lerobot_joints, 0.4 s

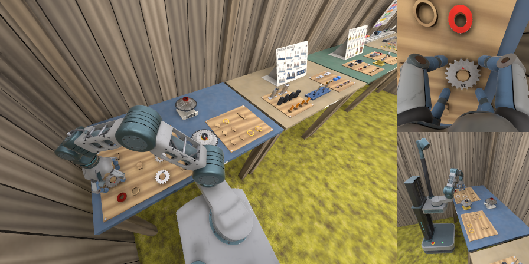R joints -12 -57 38 82 0 60 3, 383 462 27, 0 0 -100, 40 92 0, 90, tips 0 -55 158, 54 0 157, 0 55 157, -54 0 158. Torso joints 551. Base. Camera 14 140 673, 62 -19 -76, -30 -95 0
{"j1.pos": -12.3, "j2.pos": -57.0, "j3.pos": 38.1, "j4.pos": 81.9, "j5.pos": 0.1, "j6.pos": 60.1, "j7.pos": 2.8, "grip.pos": 56, "thumb_x.pos": 0.0, "thumb_y.pos": -54.6, "thumb_z.pos": 157.7, "index_x.pos": 54.1, "index_y.pos": 0.0, "index_z.pos": 157.3, "middle_x.pos": 0.0, "middle_y.pos": 54.7, "middle_z.pos": 157.3, "ring_x.pos": -54.2, "ring_y.pos": 0.0, "ring_z.pos": 157.6, "t1.pos": 551.3, "forward.pos": 0.0, "left.pos": 0.0, "turn_left.pos": 0.0}

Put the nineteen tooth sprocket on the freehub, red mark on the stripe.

{"j1.pos": -12.3, "j2.pos": -57.1, "j3.pos": 39.1, "j4.pos": 82.3, "j5.pos": 0.1, "j6.pos": 58.7, "j7.pos": 2.8, "grip.pos": 55, "thumb_x.pos": 0.0, "thumb_y.pos": -51.8, "thumb_z.pos": 157.7, "index_x.pos": 51.3, "index_y.pos": 0.0, "index_z.pos": 157.3, "middle_x.pos": 0.0, "middle_y.pos": 51.9, "middle_z.pos": 157.4, "ring_x.pos": -51.4, "ring_y.pos": 0.0, "ring_z.pos": 157.6, "t1.pos": 551.3, "forward.pos": 0.0, "left.pos": 0.0, "turn_left.pos": 0.0}
